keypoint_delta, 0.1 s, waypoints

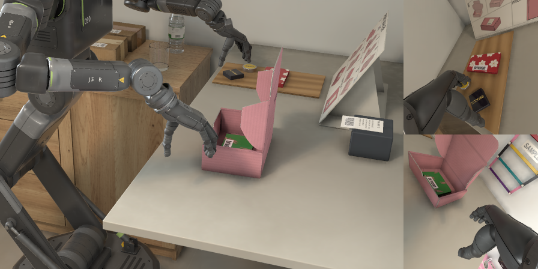R -7 708 1295, 0 100 0, 98 0 21, 80, tips 15 -1 124, 21 94 126, 4 94 126, -12 95 122, -28 95 107. L 143 770 2061, 0 100 0, -88 0 -48, 96, tips 15 9 124, 21 -103 125, 4 -102 125, -13 -103 122, -28 -102 104. Base. Camera 1680, 2 46 89, 100 -4 0

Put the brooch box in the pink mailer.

R500501499505499502497499498t500500500i500500500m500500500r500500500l500500500 L500520500514500508486500492t500489500i500508500m500510500r500509500l500508504 B500500500
